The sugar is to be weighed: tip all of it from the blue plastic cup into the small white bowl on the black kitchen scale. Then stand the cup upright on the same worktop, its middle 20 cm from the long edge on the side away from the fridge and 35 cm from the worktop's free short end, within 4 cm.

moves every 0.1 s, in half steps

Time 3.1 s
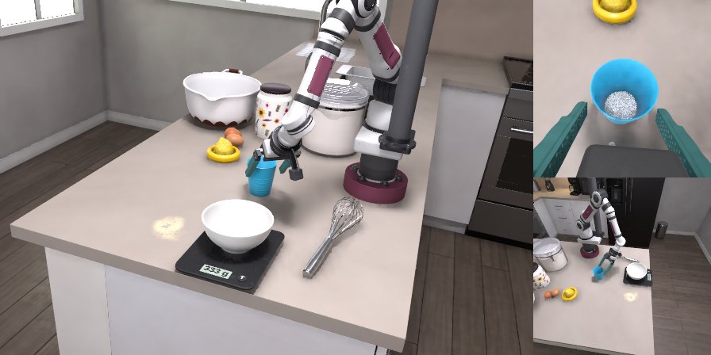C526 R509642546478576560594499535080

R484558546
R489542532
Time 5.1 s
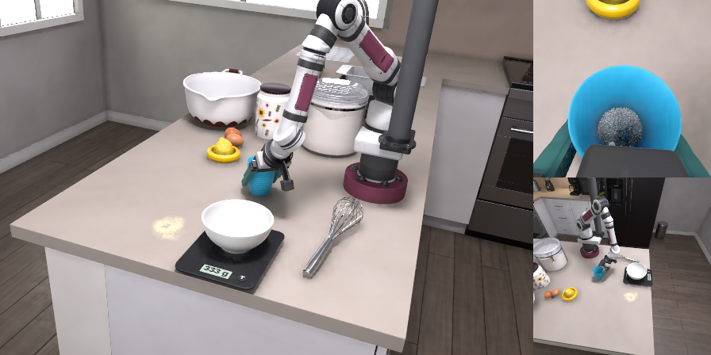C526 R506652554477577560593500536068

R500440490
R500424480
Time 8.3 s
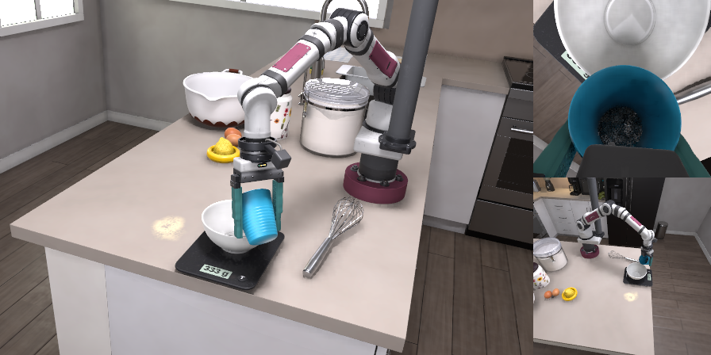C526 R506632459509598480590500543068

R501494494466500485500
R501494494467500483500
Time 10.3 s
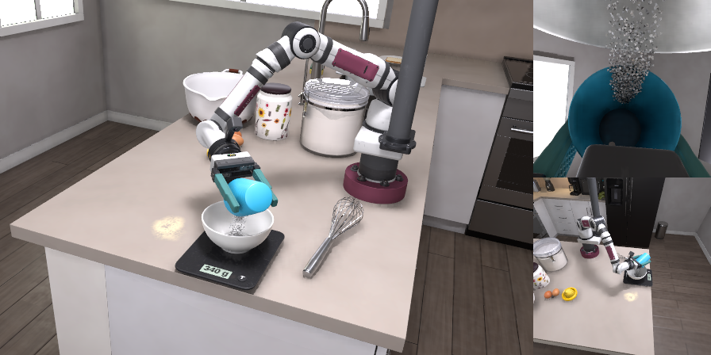C526 R505619462542521412590500543068

R496492507481500492500
R497494505485500493500
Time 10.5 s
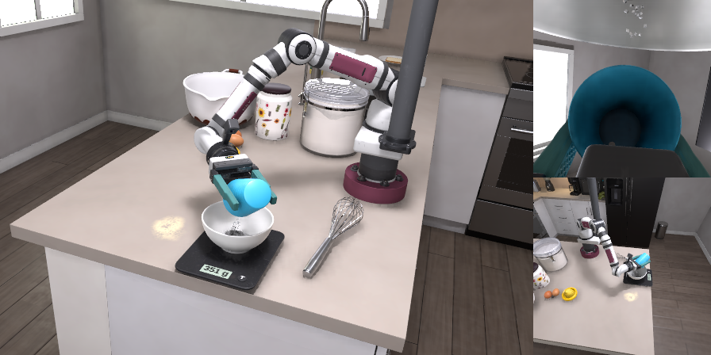C526 R504618463543513411590500544068

R499496504493500496500
R500498502
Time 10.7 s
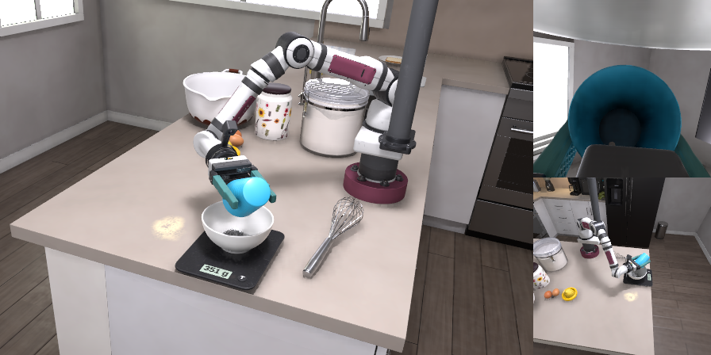C526 R504618463543507410590500543068

hold
hold
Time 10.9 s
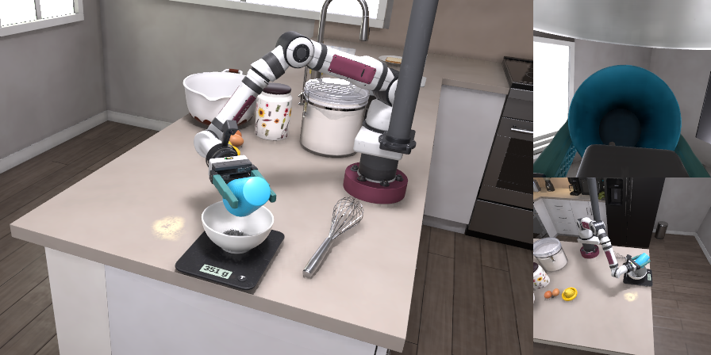C526 R504617464543507410590500543068

hold
hold
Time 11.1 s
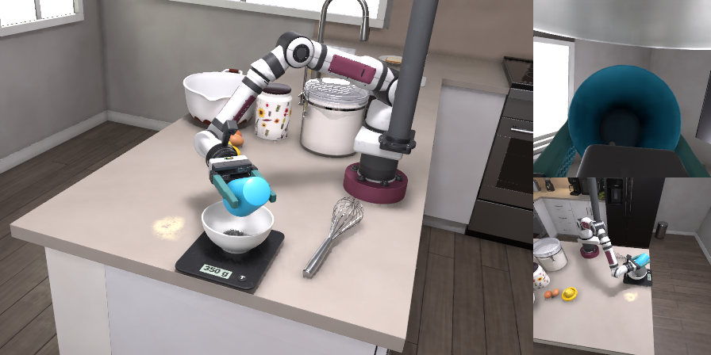C526 R504618463543507410590500543068

R499498504507500504500
R496496507517498508500
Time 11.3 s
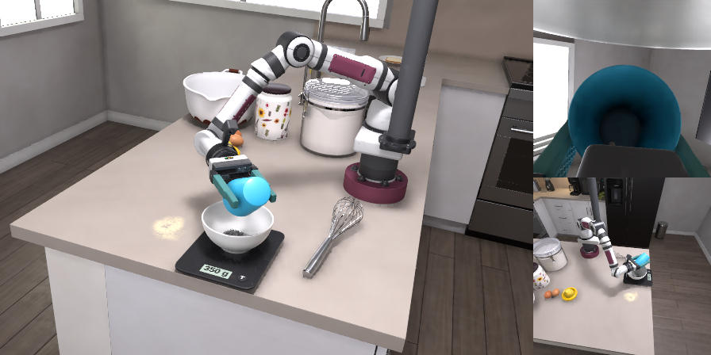C526 R504618464543508410590500543068

R493498513524498511500
R490500518530498514500
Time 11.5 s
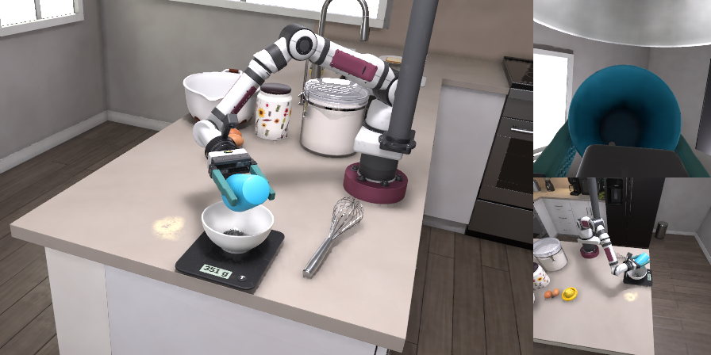C526 R503617465543519412590500544068

R487500524534498515500
R484500529536498516500
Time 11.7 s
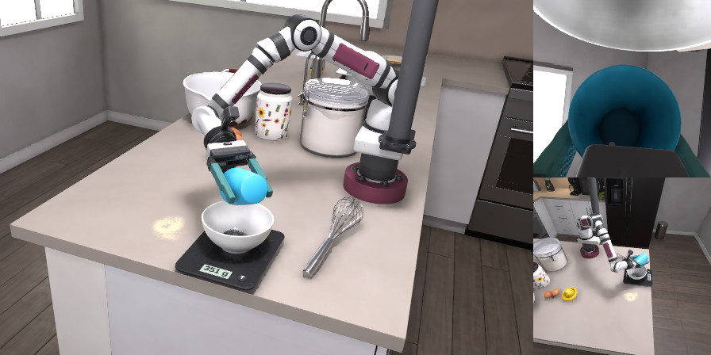C526 R502617468542532415589500545068

R480500535533500517500
R477500540533500517500
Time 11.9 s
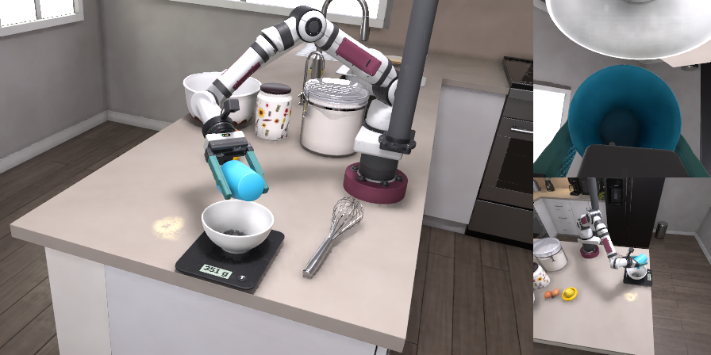C526 R500617471540545420589500545068

R474502548534498515500
R471504553534498515500
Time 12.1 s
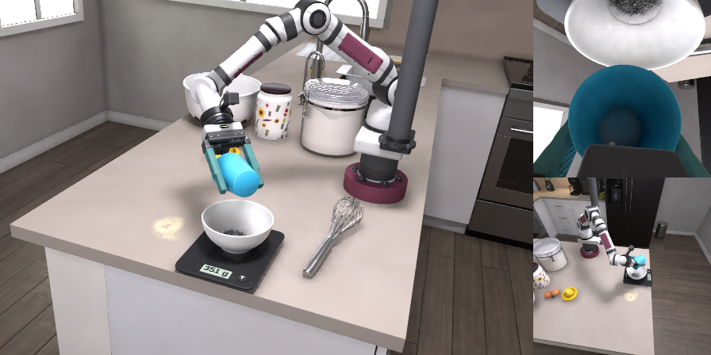C526 R497617476537557427589500545068

R467504559533498517500
R464504564535498518500
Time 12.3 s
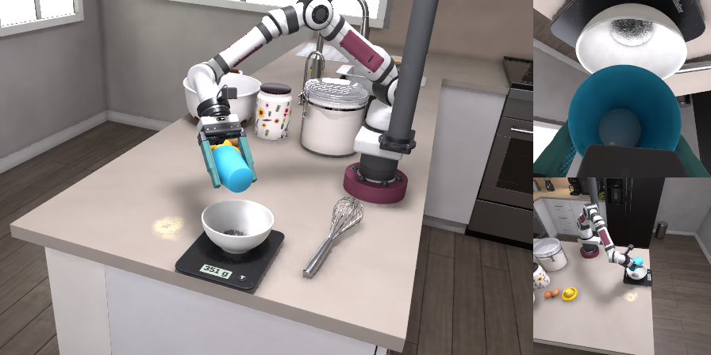C526 R493618483533567434589500546068

R461506568536498516500
R461508571534498515500
